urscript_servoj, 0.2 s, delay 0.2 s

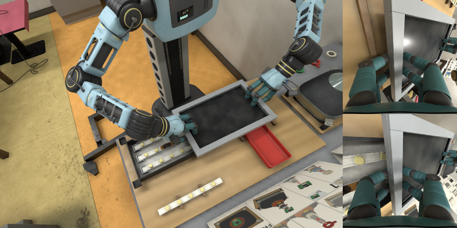R joints -3 58 0 112 95 -78 -63, 416 -254 840, 12 65 -75, 13 74 66, 12, tips 19 -17 129, 19 11 126, -19 12 127, -19 -17 129. L joints 74 38 -89 93 -70 55 -57, 461 5 840, -11 -64 -76, -13 -74 65, 13, tips 19 12 127, 19 -17 129, -19 -17 130, -19 11 126. Torso joints 634. Base. Camera 655 -426 1423, -49 23 -84, 57 82 -10
servoj([-0.0460, 1.0117, 0.0009, 1.9476, 1.6562, -1.3673, -1.0928]) # right
rq_move(227) # right
set_thumb([0.019, -0.017, 0.129]) # right
set_index([0.019, 0.011, 0.126]) # right
set_middle([-0.019, 0.012, 0.127]) # right
set_ring([-0.019, -0.017, 0.129]) # right
servoj([1.2885, 0.6640, -1.5547, 1.6314, -1.2179, 0.9549, -0.9952]) # left
rq_move(226) # left
set_thumb([0.019, 0.012, 0.127]) # left
set_index([0.019, -0.017, 0.129]) # left
set_middle([-0.019, -0.017, 0.130]) # left
set_ring([-0.019, 0.011, 0.126]) # left
set_torso([0.634])
set_base([0.000, 0.000, 0.0000])

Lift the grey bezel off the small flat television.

servoj([-0.0309, 1.0197, -0.0155, 1.9562, 1.6392, -1.3720, -1.0738]) # right
rq_move(208) # right
set_thumb([0.019, -0.022, 0.130]) # right
set_index([0.019, 0.016, 0.127]) # right
set_middle([-0.019, 0.016, 0.128]) # right
set_ring([-0.019, -0.022, 0.130]) # right
servoj([1.3039, 0.6522, -1.5657, 1.6359, -1.2374, 0.9586, -0.9684]) # left
rq_move(255) # left
set_thumb([0.019, 0.009, 0.127]) # left
set_index([0.019, 0.004, 0.118]) # left
set_middle([-0.019, 0.004, 0.119]) # left
set_ring([-0.019, 0.006, 0.126]) # left
set_base([0.000, 0.000, -0.0003])
